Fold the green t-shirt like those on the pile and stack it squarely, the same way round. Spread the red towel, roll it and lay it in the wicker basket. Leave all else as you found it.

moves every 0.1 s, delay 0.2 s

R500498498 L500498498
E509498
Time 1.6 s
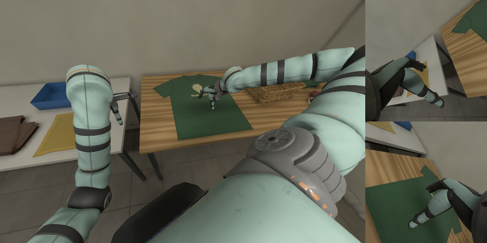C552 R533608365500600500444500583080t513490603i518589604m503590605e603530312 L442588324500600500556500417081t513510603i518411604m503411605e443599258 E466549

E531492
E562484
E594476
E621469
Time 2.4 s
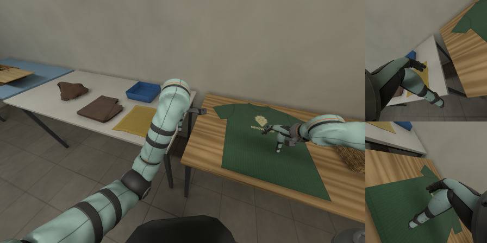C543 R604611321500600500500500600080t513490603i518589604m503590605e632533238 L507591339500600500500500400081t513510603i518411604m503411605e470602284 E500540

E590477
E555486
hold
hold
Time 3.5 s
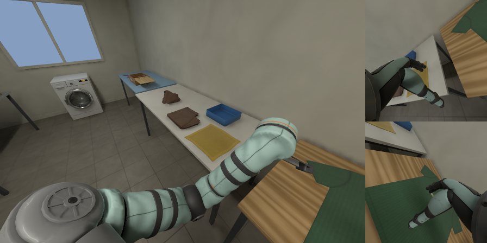C535 R638615251500600500553500585080t513490603i518589604m503590605e618537166 L565594319500600500447500415081t513510603i518411604m503411605e504606291 E532532

B499476483
B498467476
R504501496 B498458469
B497451464
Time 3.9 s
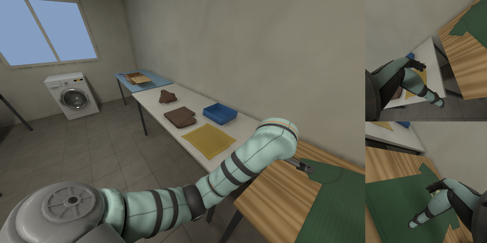C535 R639614251500600500553500585080t513490603i518589604m503590605e620537164 L566594318500600499447500415081t513510603i518411604m503411605e507606290 E532532

B497445460
B496440457
B496438455
B496438455
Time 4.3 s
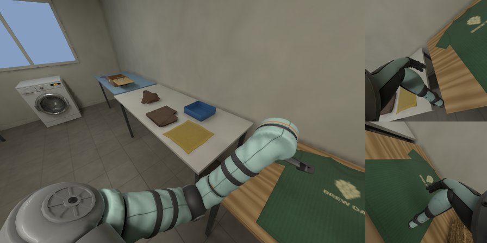C535 R639615251500600500553500585080t513490603i518589604m503590605e618537166 L565594318500600500447500415081t513510603i518411604m503411605e505606291 E532532

B496438455
B496441457
B497446461
B497452465
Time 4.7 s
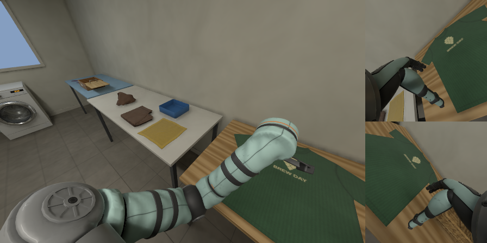C535 R638615251499600500553500585080t513490603i518589604m503590605e617537166 L565594318500600500447500415081t513510603i518411604m503411605e504606291 E532532

B498459470
B499468477
B499477484
B499488491
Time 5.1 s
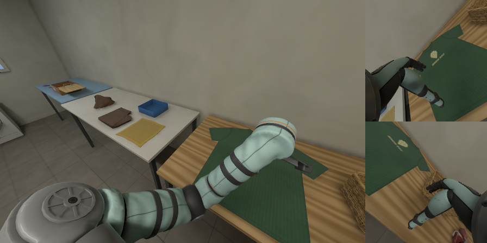C535 R638615252499600500553500585080t513490603i518589604m503590605e616537167 L564594319499600500447500415081t513510603i518411604m503411605e503606292 E532532

hold
hold
hold
hold
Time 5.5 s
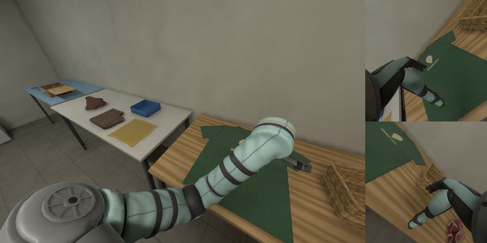C535 R637615252499600500553500585080t513490603i518589604m503590605e617537167 L564594319499600500447500415081t513510603i518411604m503411605e503606292 E532532

hold
hold
hold
hold
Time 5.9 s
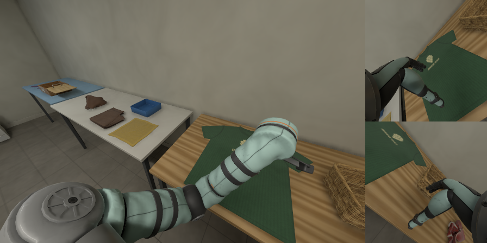C535 R639615251500600500553500585080t513490603i518589604m503590605e618537166 L565594318500600500447500415081t513510603i518411604m503411605e505606291 E532532

hold
hold
E495500
E477499
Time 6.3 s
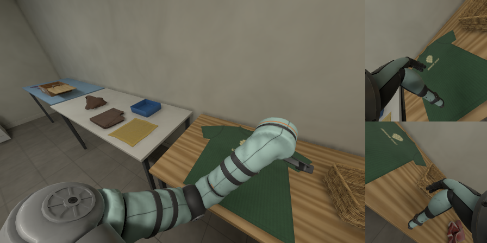C535 R638615252500600500553500585080t513490603i518589604m503590605e618537166 L565594319500600500447500415081t513510603i518411604m503411605e504606291 E532532

E448499
E416498
E387497
E366496
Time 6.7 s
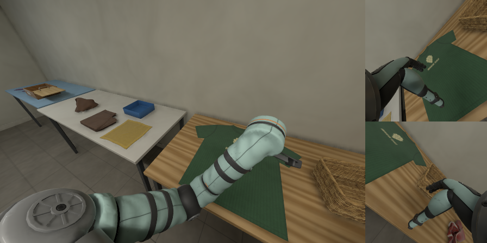C535 R636615263500600500545500589080t513490603i518589604m503590605e623537177 L557594324500600500455500411081t513510603i518411604m503411605e499606291 E527532

E353496
E350496
E356496
E373497
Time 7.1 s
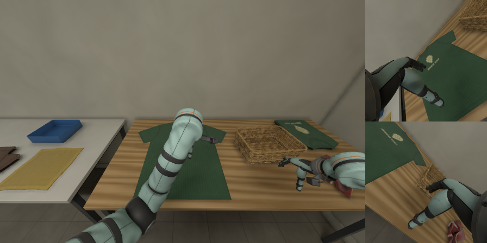C534 R597615328500600500492500600080t513490603i518589604m503590605e631537247 L498594338500600500507500400081t513510603i518411604m503411605e466606281 E496531

E399498
E431498
hold
hold
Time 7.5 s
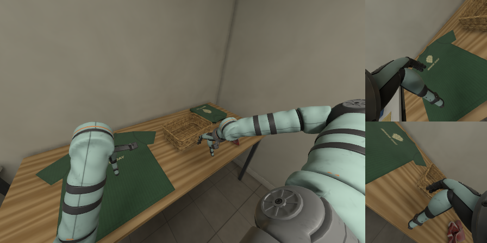C533 R526616364500600500439500579080t513490603i518589604m503590605e599538315 L437595318500600500561500421081t513510603i518411604m503411605e442607252 E462530

hold
hold
hold
hold
